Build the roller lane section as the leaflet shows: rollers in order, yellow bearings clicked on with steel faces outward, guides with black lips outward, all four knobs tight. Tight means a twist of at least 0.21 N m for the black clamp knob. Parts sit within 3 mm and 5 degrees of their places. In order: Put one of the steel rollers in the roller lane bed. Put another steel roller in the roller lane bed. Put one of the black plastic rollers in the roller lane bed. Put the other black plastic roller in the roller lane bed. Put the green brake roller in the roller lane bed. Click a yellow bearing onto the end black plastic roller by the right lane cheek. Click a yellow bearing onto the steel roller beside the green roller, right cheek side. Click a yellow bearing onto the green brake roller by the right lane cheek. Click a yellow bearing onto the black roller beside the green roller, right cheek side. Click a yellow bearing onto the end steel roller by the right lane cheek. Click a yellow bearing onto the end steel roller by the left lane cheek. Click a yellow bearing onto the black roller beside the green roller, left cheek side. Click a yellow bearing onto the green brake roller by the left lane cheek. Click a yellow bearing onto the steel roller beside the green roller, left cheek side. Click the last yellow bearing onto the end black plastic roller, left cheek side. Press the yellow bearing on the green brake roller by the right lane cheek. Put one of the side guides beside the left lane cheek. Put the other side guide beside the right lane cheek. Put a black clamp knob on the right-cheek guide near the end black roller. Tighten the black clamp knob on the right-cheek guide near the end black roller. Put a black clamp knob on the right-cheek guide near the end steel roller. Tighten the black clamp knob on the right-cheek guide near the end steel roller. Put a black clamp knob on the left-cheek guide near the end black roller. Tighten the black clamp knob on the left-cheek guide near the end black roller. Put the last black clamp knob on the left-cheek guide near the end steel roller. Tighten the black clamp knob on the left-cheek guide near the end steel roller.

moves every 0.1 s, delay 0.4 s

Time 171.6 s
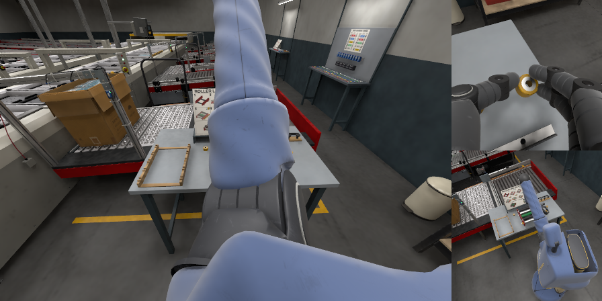C537 R574635415567566467454503411017t500479675i515511675m485525678e499476399 E426537

R433497504526524491500t500521491i500496499e529511512
R433500503526524492500t500519492i500499500m500472490e526518518
R433500503526525492500t500516493i500503501m500475491
R432499503526525491500t500514495i500505502m500477492
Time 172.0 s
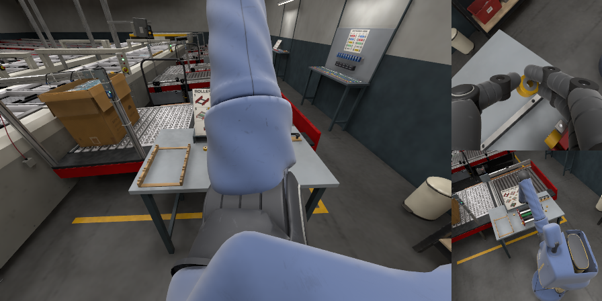C537 R550621417568568472433540437012t500480675i515505672m485526679e495462388 E426537

R435500503525523492500t500512496i500505503m500479493
R440501503523521494500t500511496i500504502e472515509
R443507503523521495500t500511496i500503501m500480493e464515507
R441514502524522495500t500510497i500503501m500481494e462523512
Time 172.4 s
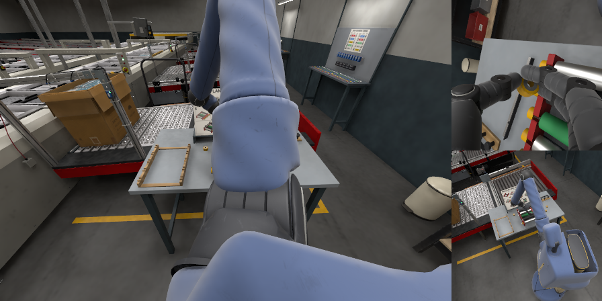C537 R521621418567571476426565484010t500481675i515502671m485526679e502465391 E426537

R442526503524523495500t500509497i500503501m500482494e465534519
R446538503523522496500m500480493e466543523
R454545503522521497500e468547523
R461548502520519497500t500509497i500501501m500482494e470547520
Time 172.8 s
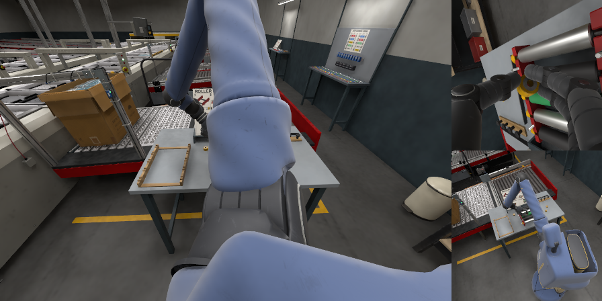C537 R495621420567572481435569532013t500480676i515507674m485526679e491470394 E426537

R476541501516515498500e479540516
R495529500511510500500
R506515499506505501500
Rt500508497i500501500m500483495
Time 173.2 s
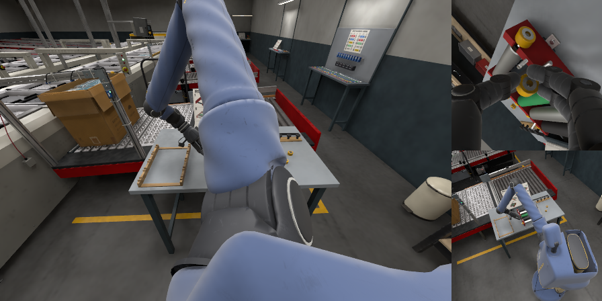C537 R472636421567573484456555571015t500480676i515509674m485526679e476485401 E426537

R502500499t500506498i500502501m500485496
Rt500502499i500505502m500488497
Rt500502499i500505501m500488496
R501498498500499501500i500504501
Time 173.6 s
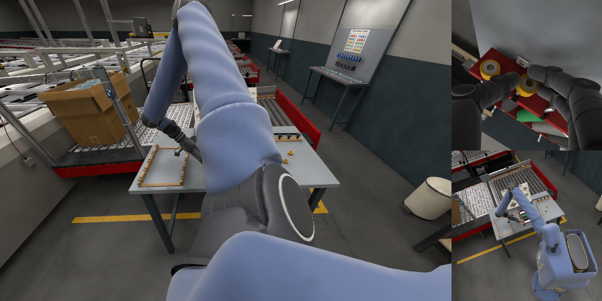C537 R467649422566574486470542586016t500479676i515510675m485525679e472496406 E426537

R502496497500497502500t500505498m500490497
R503494496500495502500t500509497i500499499m500489496
R503495497t500511496i500497498m500488496
R503497498t500511496
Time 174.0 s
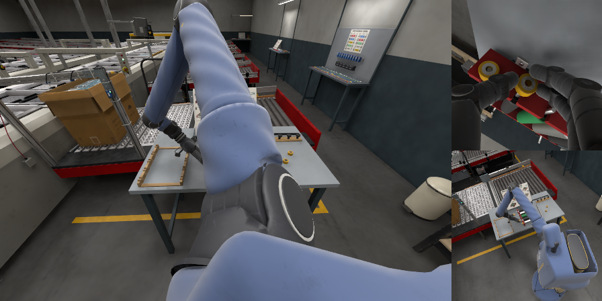C537 R467650422566574487470542586019t500477677i515514677m485524679e472496406 E426537

R504499499t500511496i500497499m500487496
R505499499t500512496m500486496
R506498499i500498500m500485495
R507498499
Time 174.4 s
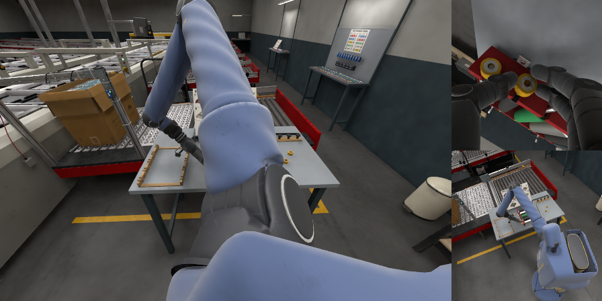C537 R468649422564576490465541584019t500477677i515514676m485523678e475494406 E426537

R507498499
R506499499t500510497m500485495
R506499499i500501500m500486495
Rt500509497
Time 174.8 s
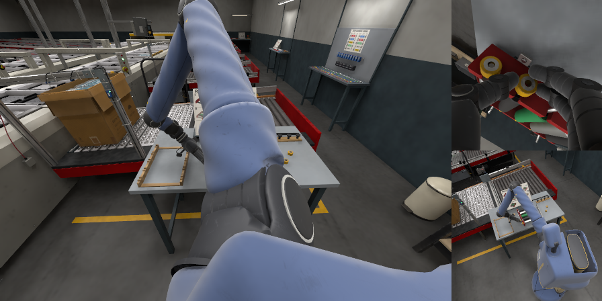C537 R470649422564576490465541584017t500478676i515511675m485524679e476494406 E426537

Rm500486496
Rt500508497i500501501m500487496
hold
Rt500506498m500490497
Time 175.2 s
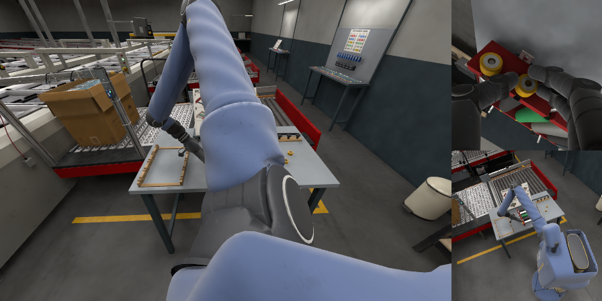C537 R472649422565576490465541584017t500478676i515511675m485524679e478494406 E426537

Rt500502499i500500499m500497499
Rt500499500i500500499m500501500
Rt500498500i500502499m500502500
Rt500497500i500504500m500503500
Rt500495500i500506501m500504500
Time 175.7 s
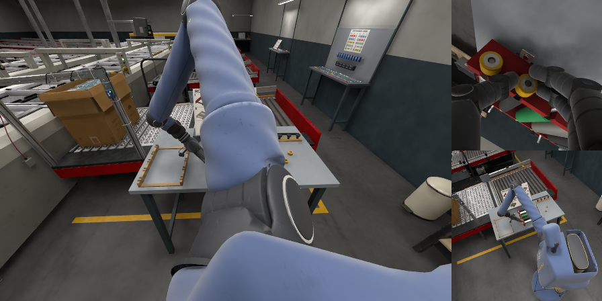C537 R472649422565576490465541584018t500477677i515512676m485524679e478493406 E426537

Rt500493500i500512502m500506499
Rt500493500i500512502m500502499
Rt500493500i500510502
hold
